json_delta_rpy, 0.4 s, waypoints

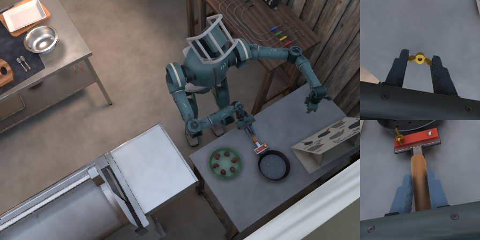R 487 106 954, 80 16 -58, 19 -98 -1, 23. L 485 480 1017, 0 0 -100, 82 -58 0, 34. Base. Camera 1058 -484 2849, -40 10 -91, 37 93 -6

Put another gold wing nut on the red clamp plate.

{"right": {"position": {"x": 0.0, "y": 0.5, "z": -0.3}, "rotation": {"roll": -0.2, "pitch": -0.1, "yaw": 0.7}, "grip": 0.00}, "left": {"position": {"x": 37.9, "y": -139.8, "z": 14.1}, "rotation": {"roll": -0.4, "pitch": 0.3, "yaw": 26.0}, "grip": 0.00}, "base": {"forward": -0.1, "left": 0.0, "turn_left": 0.0}}
